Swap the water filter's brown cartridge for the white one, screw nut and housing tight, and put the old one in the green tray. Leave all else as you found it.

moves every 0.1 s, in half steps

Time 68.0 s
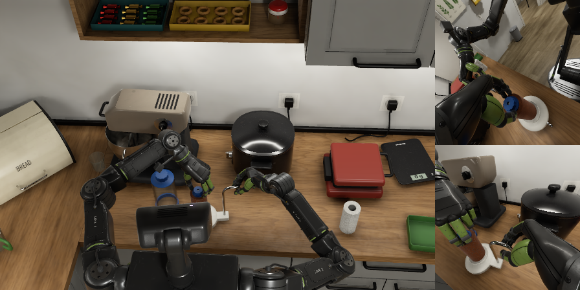C547 R503864534436576497495500600010t515534624i523559626m506559625r490540566l479539560e575855452 L469861533500600500412500548035t515479624i524428625m506429625r490460566l479461560e393821499

Li500504500m500504500
Lt500501500i500504500m500504500
hold
Lt500499500i500499500m501500500
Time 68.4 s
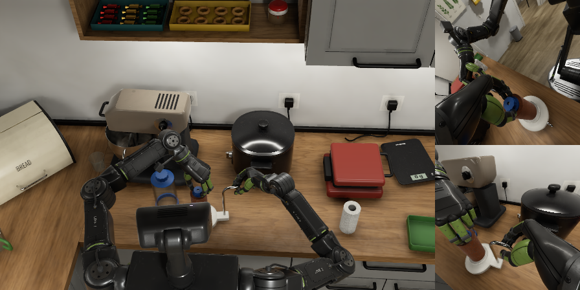C547 R503864534436576497495500600010t515534624i523559626m506559625r490540566l479539560e575855452 L469861533500600500412500548030t515478624i524433625m506433625r490460566l479461560e393821499

Lt501485497i499504499m500506498r500500499l500500499
Lt502472492i499511497m500512495r500500497l500500497
Lt503466488i498515496m499517493l501500497
L498498498t503468488m499518492r500500497
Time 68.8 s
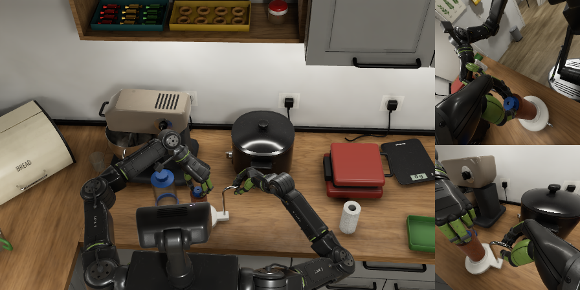C547 R502864534436576497495500600010t515534624i523559626m506559625r490540566l479539560e575855452 L469861533500600500412500548025t515474624i523435625m506432626r490460563l479461557e393821499

L498498498500472500500t503468488i498515495m499520492r500500497l501499497
L498500498502428502500t503470489i499514495m500519492
L498500498502404500500t502473491i499512496m500517493r500500497l500500498e426476479
L498500498502406500500t502476492i498510497m499514495r500499497l500500498
